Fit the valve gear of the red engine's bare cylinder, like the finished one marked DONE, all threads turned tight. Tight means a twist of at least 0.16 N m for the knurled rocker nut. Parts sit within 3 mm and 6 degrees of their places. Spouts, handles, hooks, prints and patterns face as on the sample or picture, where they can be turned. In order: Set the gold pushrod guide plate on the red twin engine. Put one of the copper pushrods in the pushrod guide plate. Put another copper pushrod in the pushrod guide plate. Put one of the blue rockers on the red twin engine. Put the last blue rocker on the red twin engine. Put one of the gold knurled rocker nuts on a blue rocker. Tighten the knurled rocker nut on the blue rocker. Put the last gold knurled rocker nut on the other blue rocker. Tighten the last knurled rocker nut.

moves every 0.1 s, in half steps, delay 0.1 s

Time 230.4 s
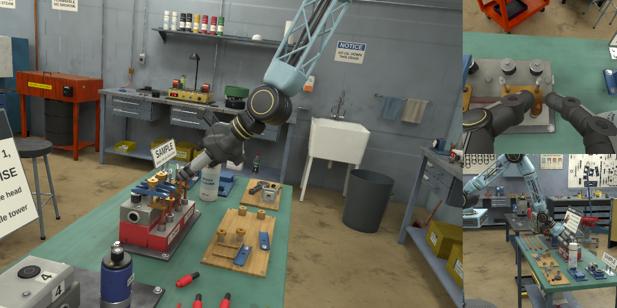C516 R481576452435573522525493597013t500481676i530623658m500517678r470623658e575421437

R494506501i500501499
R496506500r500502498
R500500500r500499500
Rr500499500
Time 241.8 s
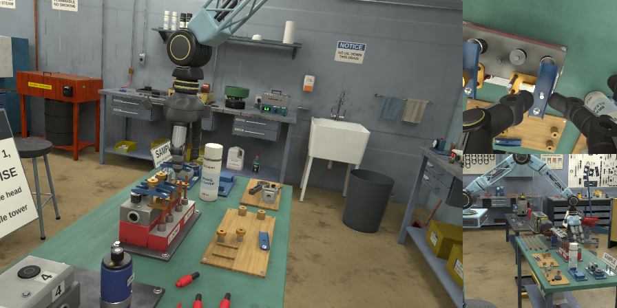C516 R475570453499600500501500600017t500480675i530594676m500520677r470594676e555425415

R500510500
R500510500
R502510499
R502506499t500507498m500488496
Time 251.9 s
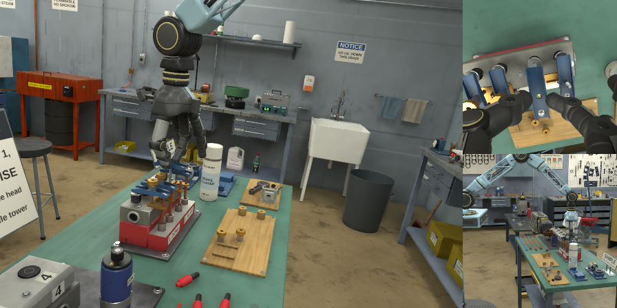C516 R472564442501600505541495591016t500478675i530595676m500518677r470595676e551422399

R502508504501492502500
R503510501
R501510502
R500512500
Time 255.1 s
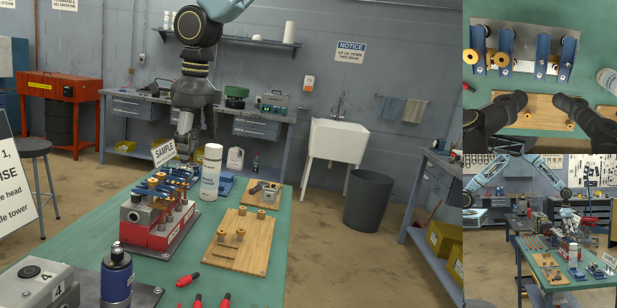C516 R486558439500600504502496600031t500472675i530624657m500527678r470625657e563410402

R588534475497436497500
R586540476497438497500
R582544477497440497500e532492540
R574550479495446498500
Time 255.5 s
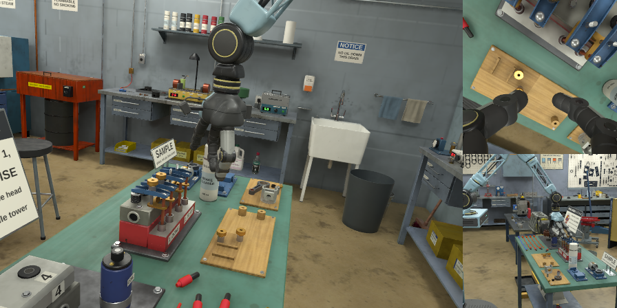C516 R504567434500600502457498590031t500472675i530624657m500527678r470625657e571406408

R565556483495452498500
R553564486497462497500
R542566487497470499500
R531568490497478499500
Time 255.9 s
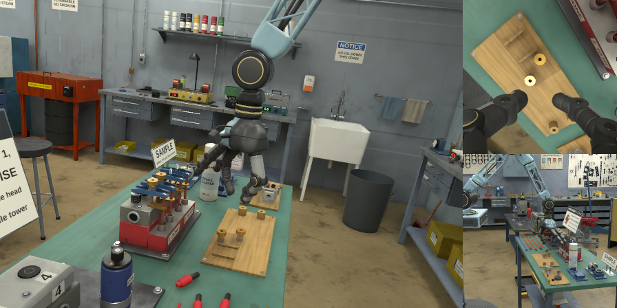C516 R515578431501600500434500575031t500472675i530624657m500527678r470625657e571408414

R520564495500486500500
R512552497500494500500
R505534497500498500500
R503514501
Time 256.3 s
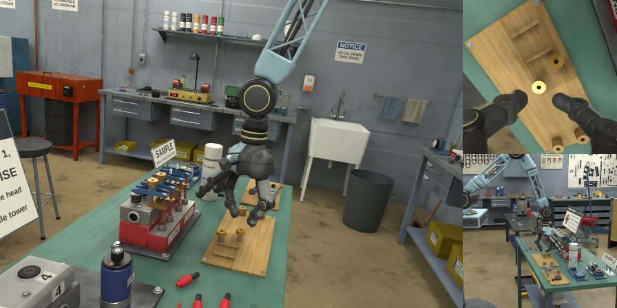C516 R519590430501600499427501568031t500472675i530624657m500527678r470625657e566415418

R500504500
hold
hold
R499508498
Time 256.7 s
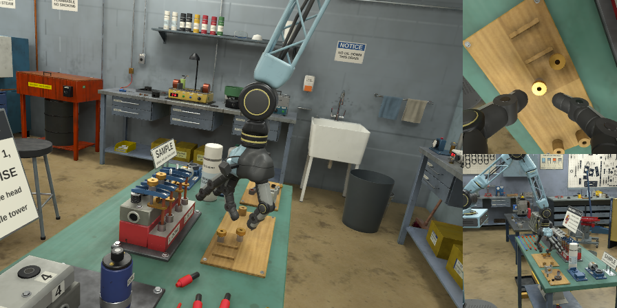C516 R519591430501600500427501568031t500472675i530624657m500527678r470625657e565417419

R498518496
R497528495
R497530497503500501500
R499526498
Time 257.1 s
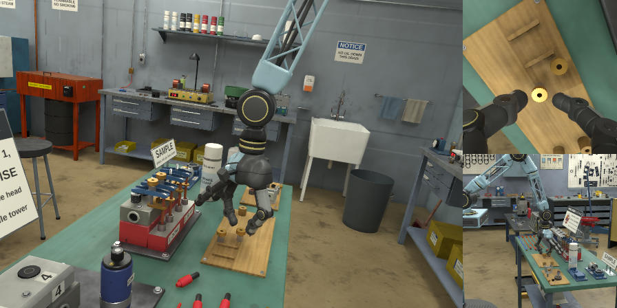C516 R518596429501600500427501568031t500472675i530624657m500527678r470625657e562419419

R499518498
R500508500
hold
hold
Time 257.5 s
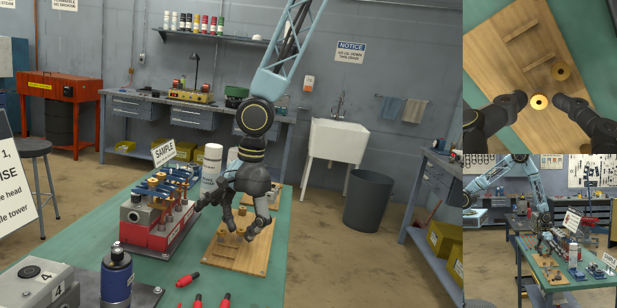C516 R518599429501600501427500568031t500472675i530624657m500527678r470625657e559422418

R500500500t500503500m500497500
Rt500504500m500495500
hold
Rt500504500m500495500
Rt500504500m500496500
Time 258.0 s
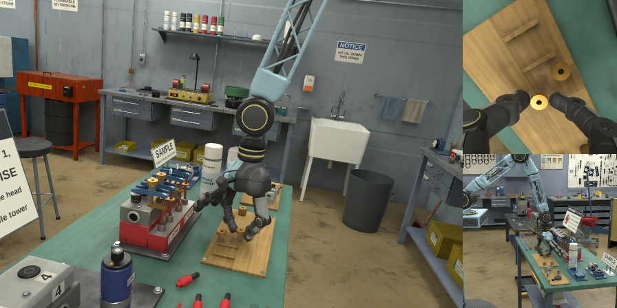C516 R518599429501600501427500568022t500476675i530624657m500522678r470625657e559422418

Rt500504500m500495500
Rt500501500m500497499
Rt500506498i500495504m500489496r500495504
Rt500511496i500493506m500482493r500493506
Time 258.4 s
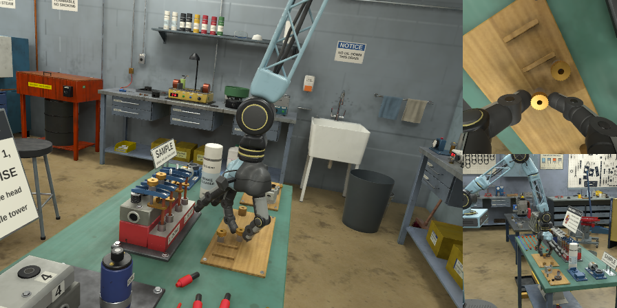C516 R518599429501600501427500568020t500477676i530624657m500520678r470624657e559422418

Rt500512495i500492506m500481492r500492506
Rt500514495i500492506m500480492r500492506
Ri500492506r500492506
Ri500492505r500492505
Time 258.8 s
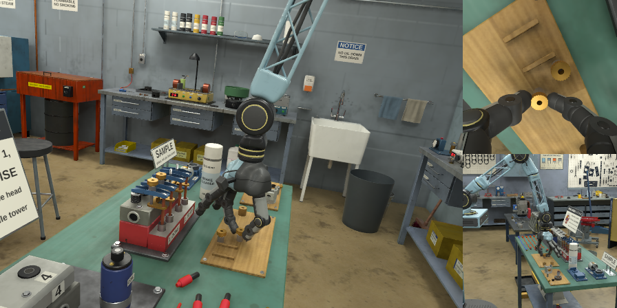C516 R518599429501600501427500568017t500478675i530615665m500518678r470615665e559422418

Ri500492505r500492505
Ri500492505r500492505
R500494500i500492505r500492505
R500484500i500492504r500492505
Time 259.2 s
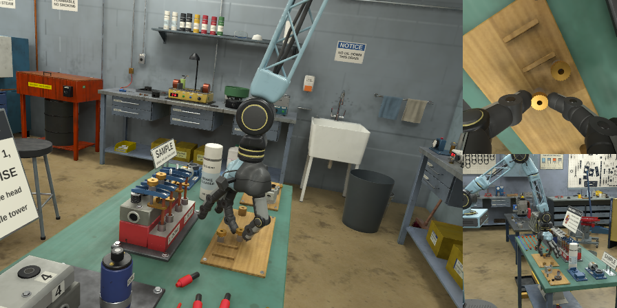C516 R518599429501600501427500568017t500478675i530603672m500519678r470604672e559422418

R500466500i500492504r500492504
R498448501500498500500
R495434503500494500500
R489430505500492500500
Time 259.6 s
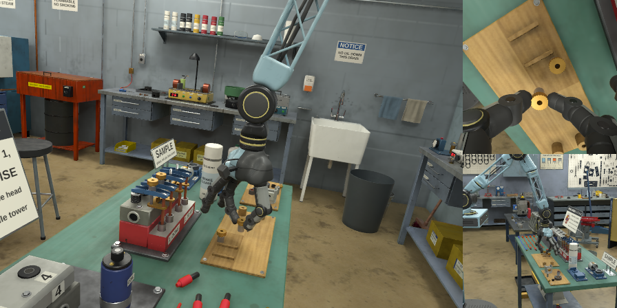C516 R518591429500600501426500567017t500478675i530596675m500519678r470596676e563417417

R485430509497488499500
R475430514497480499500
R467432520499474498500
R456434525500466500500i500499501r500498501e533486520
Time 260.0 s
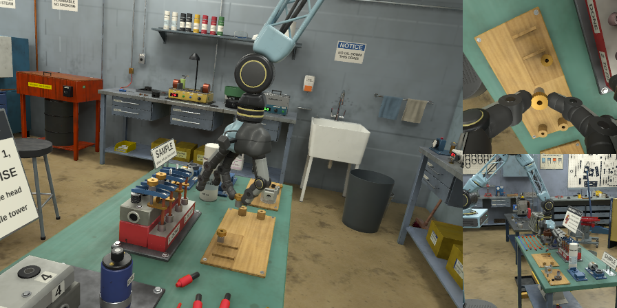C516 R513574432501600500417500556017t500478675i530596676m500519678r470596676e574407417

R446442527500456500500e525498530
R437448536500450500500
R428458540499444498500
R423470542497438499500
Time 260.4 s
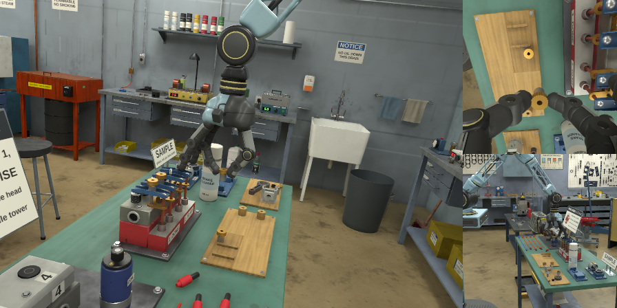C516 R499562439501600501403501523017t500478675i530595677m500519678r470594676e577409424

R421480543498438501500
R423486542499438503500
R429488537501442502500
R438490533500450500500
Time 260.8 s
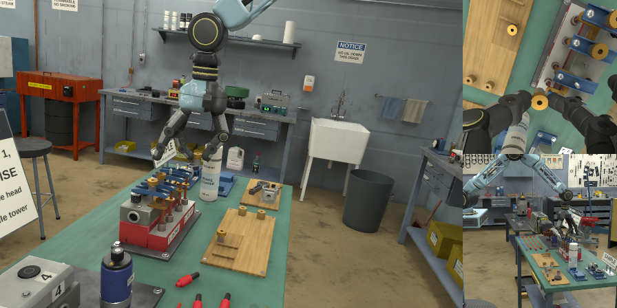C516 R485559446501600500402501482017t500478675i530595677m500519678r470594676e574416431

R449494528500458500500
R460500523501468502500
R472506515501478502500
R484512508501486502500
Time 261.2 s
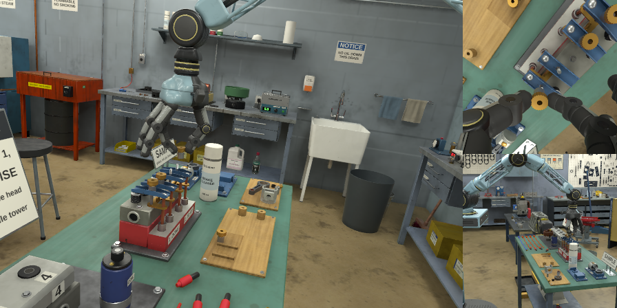C516 R475558452501600500411501455017t500478675i530595677m500519678r470594677e570425437

R493512503
R498508501
hold
hold
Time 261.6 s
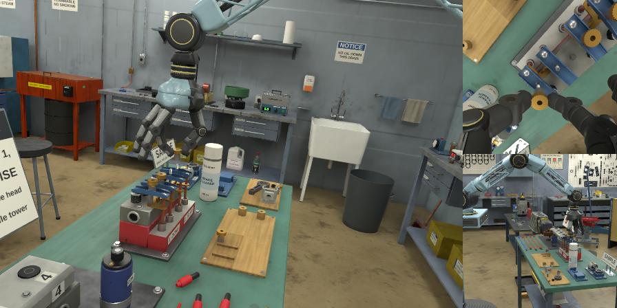C516 R473561453500600500413500451017t500478675i530595677m500519678r470594677e569428438

hold
R502500499
R504502500500500504500
R504506500501500506500
R505508502501500506500
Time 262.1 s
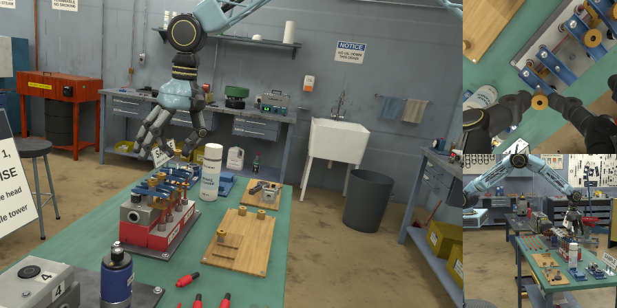C516 R474561453498600500413498452017t500478675i530595677m500519678r470594677e570427439

R503508501500500504500
R503510501
R503508501501500502500
R500510500
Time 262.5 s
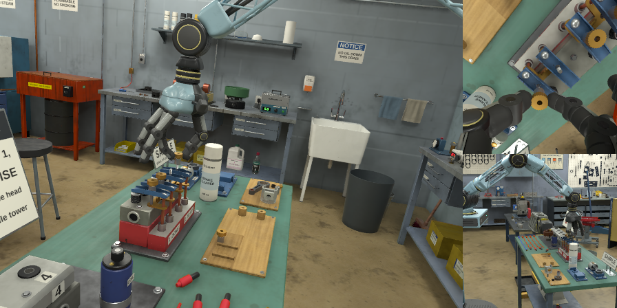C516 R474564453496600501413497451017t500478675i530595677m500519678r470594677e570427439

R498510501
R500510500
R500510500
R502510499
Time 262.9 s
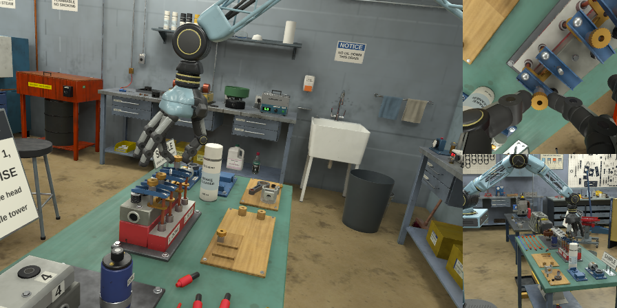C516 R474565453495600501413496451017t500478675i530595677m500519678r470594677e570428439

R500510500
R500508500
R500506500e502508508
Re502506508
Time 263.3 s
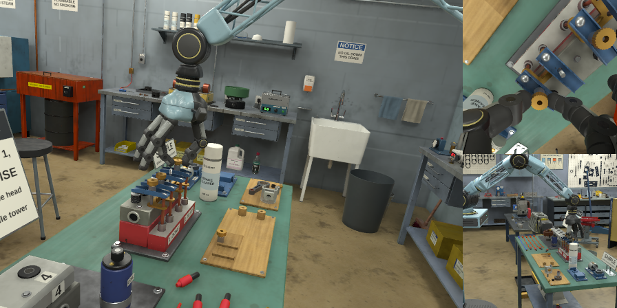C516 R474568453496600501413496451017t500478675i530595677m500519678r470594677e569429440

hold
hold
hold
R500500500498526496500
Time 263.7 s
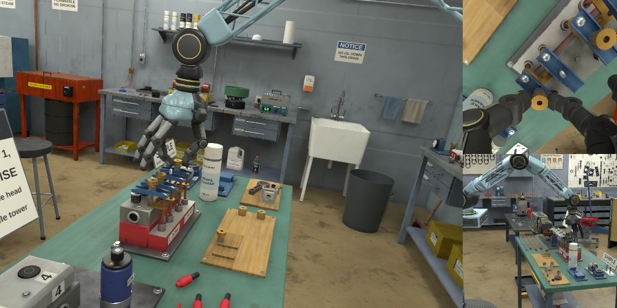C516 R474568453496600501413496451017t500478675i530595677m500519678r470594677e569429441

R500500500498552492500
R497500499499562494500
R500500500499562498500
R500500500500562500500
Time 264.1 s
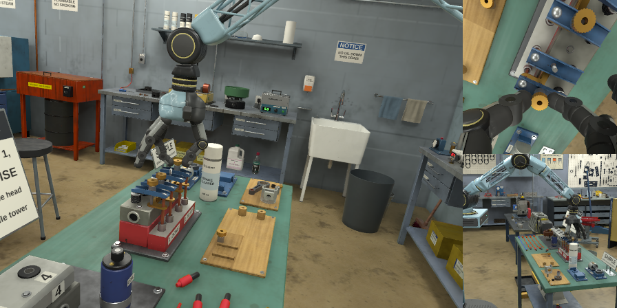C516 R474568453499600501401499485017t500478675i530595677m500519678r470594677e566429437

R500500500500558500500t500509497m500485494
R500500500500536500500t500503499m500495498
R500500500500514500500t500499500m500501500
hold
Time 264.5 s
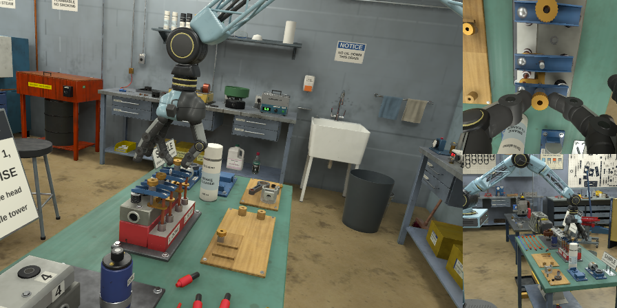C516 R474568453499600500402499519019t500478675i530595677m500520678r470594677e564427432

Rt500499500
Rt500499500m500501500
Rt500497500m500502500
Rt500494500i500510495m500506500r500510495
Rt500494500i500517491r500519490
Rt500497500i500517490r500523486
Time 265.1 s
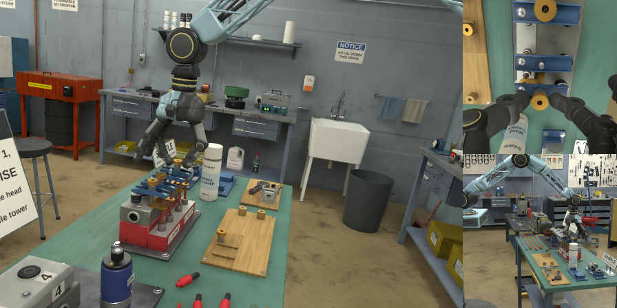C516 R474568453499600501402499519028t500473676i530600674m500524678r470600674e563427432

R502500499i500513491
R508498498i500509493r500510492
R515496500i500510492r500507494
R519496509i500508493r500505495
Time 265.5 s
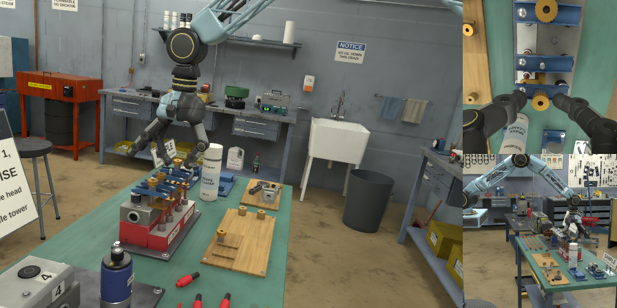C516 R474568453499600501402499519033t500471676i530616664m500527678r470619662e564427432

R522500519r500503497
R526502519i500503497r500502498
R532500512m500495499
R536500497
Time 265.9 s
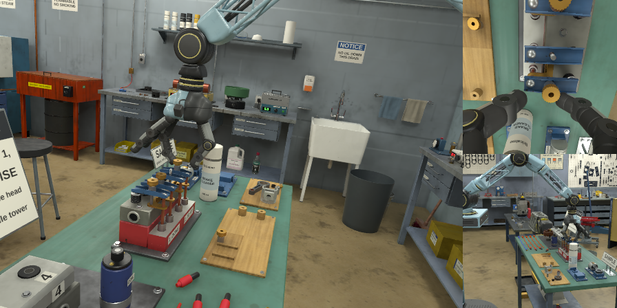C516 R479567456499600501402499519038t500471676i530624657m500532679r470624657e567424433

R536502483m500491498
R528502470m500490498
R515500460m500490498
R496502458
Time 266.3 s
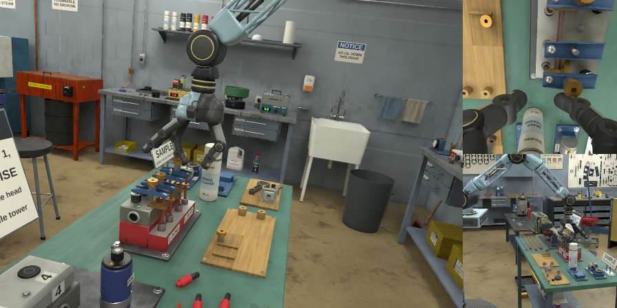C516 R486567454499600501402499520029t500471676i530625657m500523677r470624657e570420431

R480504465e489506494
R467504480m500503501e484516499
R462502493m500506502
R465502505m500510503
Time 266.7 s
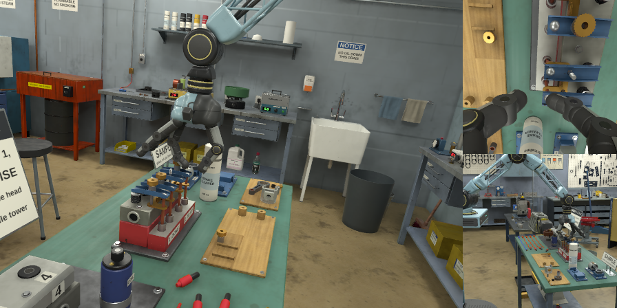C516 R483567448499600501402499519023t500471676i530625657m500517675r470624657e568421430

R468502517m500512503
R480502529m500512503
R491500537m500511502
R506502537
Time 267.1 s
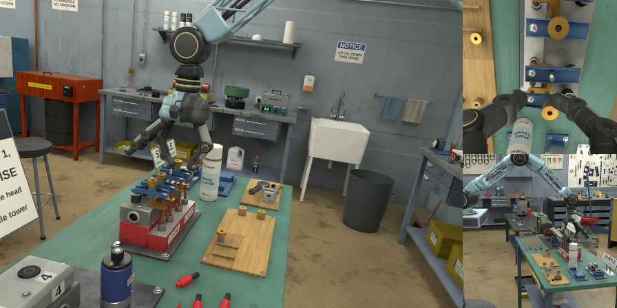C516 R476567449500600501402499519032t500471676i530625657m500526678r470624657e565425431

R516502530
R524500520m500497500
R531498510m500495499
R533500496m500494499
